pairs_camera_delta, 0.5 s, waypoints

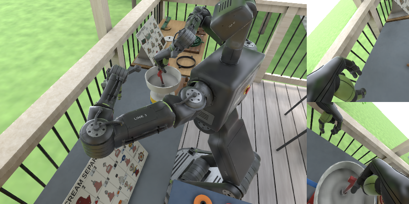R 43 -161 986, 1 69 72, -92 -28 28, 0, tips 11 63 114, 22 24 112, 6 50 66, -10 42 56, -22 42 51. L -184 -37 945, 2 70 72, 61 56 -56, 33, tips 15 -22 124, 23 -70 125, 6 -71 125, -10 -40 66, -21 -39 60. Base. Camera 964, -1 -69 -72

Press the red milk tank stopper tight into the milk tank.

R: position x=+7 y=+2 z=+7 rotation rx=+0.0 ry=+0.1 rz=+0.0 thumb thumb_x=+3 thumb_y=-5 thumb_z=+3 index index_x=+1 index_y=+10 index_z=+7 middle middle_x=+0 middle_y=+2 middle_z=-2 ring ring_x=+0 ring_y=+2 ring_z=-3 little little_x=-1 little_y=+2 little_z=-3 | L: position x=+0 y=+0 z=+0 grip=+1 thumb thumb_x=+0 thumb_y=+0 thumb_z=+0 index index_x=+0 index_y=+0 index_z=+0 middle middle_x=+0 middle_y=-1 middle_z=+0 ring ring_x=+0 ring_y=+0 ring_z=-1 little little_x=+0 little_y=+0 little_z=+0 | base forward=+0 left=+0 turn_left=+0.0
